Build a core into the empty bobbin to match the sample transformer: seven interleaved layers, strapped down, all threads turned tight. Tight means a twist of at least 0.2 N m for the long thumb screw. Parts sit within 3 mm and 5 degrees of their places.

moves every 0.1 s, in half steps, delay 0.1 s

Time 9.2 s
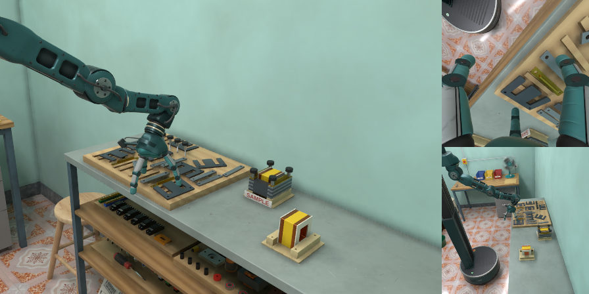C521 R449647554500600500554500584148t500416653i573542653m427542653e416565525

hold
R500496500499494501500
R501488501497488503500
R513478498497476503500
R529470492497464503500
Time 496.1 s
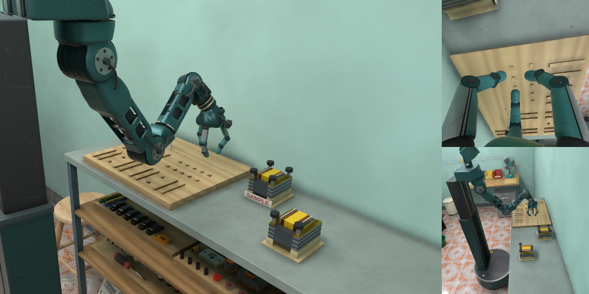C521 R492633590501600500402501482037t500473652i524514652m477513653e447613539

R434504603500460500500
R434506603500458500500
R434506603501456501500
R434506603501456501500
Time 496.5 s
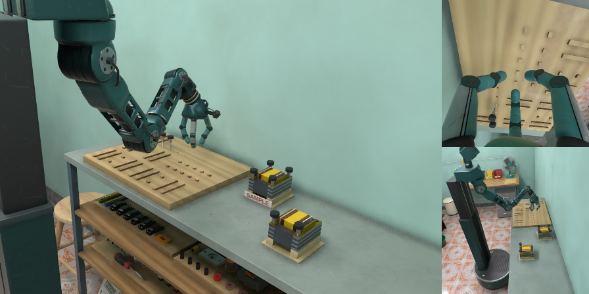C521 R477634612501600499412500452038t500473652i524514652m477513653e442608549

R434506603501456501500
R436504604503456500500
R437502603503456500500
R444500595503460500500
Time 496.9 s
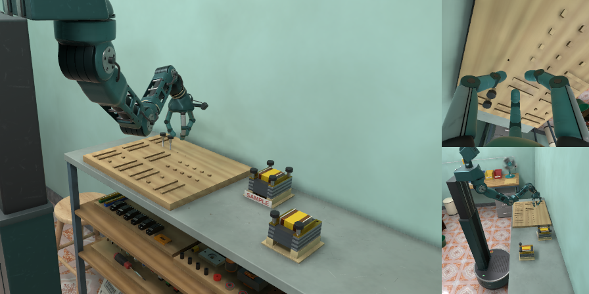C521 R463635634500600499432500427038t500473652i524514652m477513653e437600559

R455498584501466501500
R468498561501474501500
R482498537503484500500
R492500517
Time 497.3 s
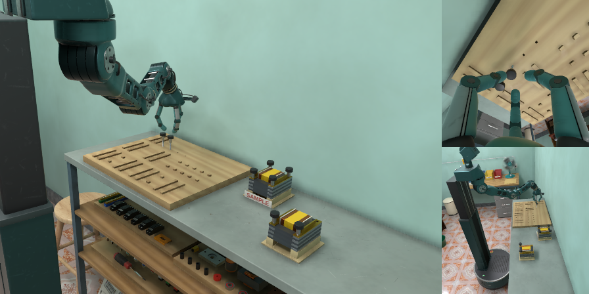C521 R454635650500600499451499413038t500473652i524514652m477513653e434586570

R500500506503498500500
hold
hold
hold
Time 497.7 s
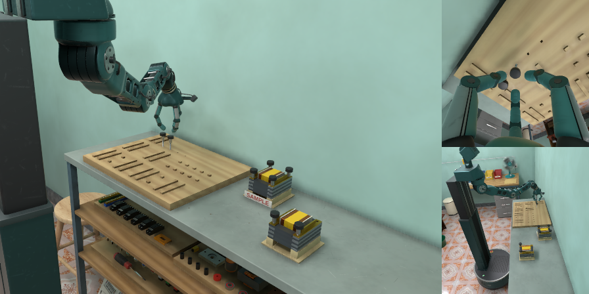C521 R453635651500600500452500412038t500473652i524514652m477513653e434585571

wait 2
R500506500
R500514500
R500524500
R500530500
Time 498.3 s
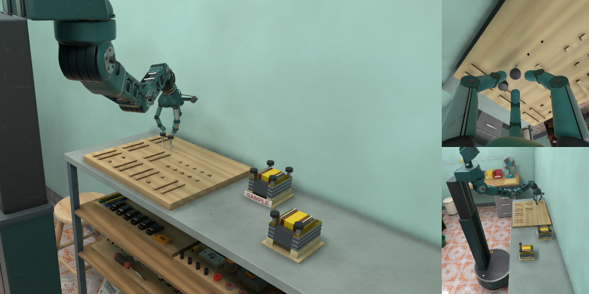C521 R453636651500600500452500412038t500473652i524514652m477513653e434585571

R501530499
R500524500
R500516500500500500500
R500508500
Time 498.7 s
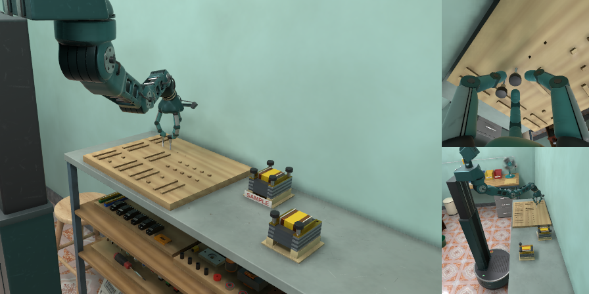C521 R453642651500600500452500412038t500473652i524514652m477513653e434585571

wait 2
R500500500
hold
Rt500502500i498499500m503498500
Rt500504500i496498500m505497500
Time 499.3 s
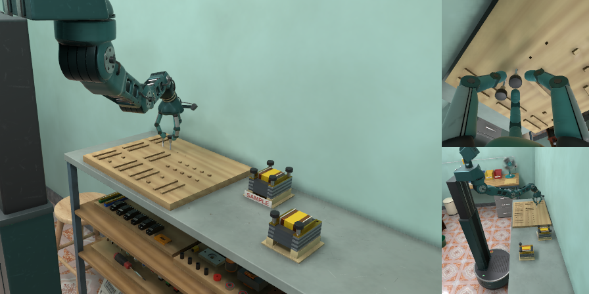C521 R453643651500600500452500412037t500473652i524514652m477513653e434585571

hold
Rt500504500i496498500m505497500
Rt500504500i496498500m505497500
Rt500504500i496498500m505497500
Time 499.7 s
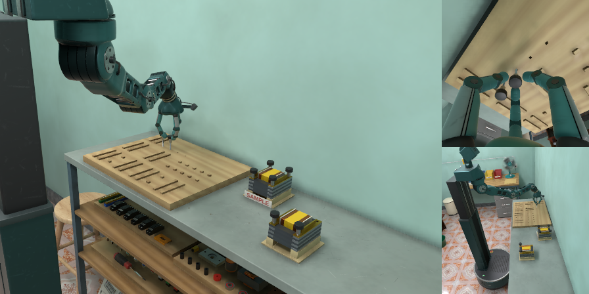C521 R453643651500600500452500412027t500478652i520512652m482510653e434585571

Rt500504500i496498500m505497499
Rt500504500i496498500m503499499
Rt500503499i496497498m505497497
Rt500508496i488493494m512493493
Rt500513493i482490489m519489489
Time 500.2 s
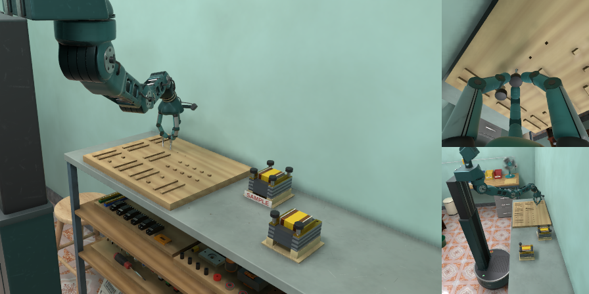C521 R453643651500600500452500412021t500481653i518510653m485508653e434585571

Rt500514493i482489489m519489489
hold
hold
R500494500
R500486500m517490490
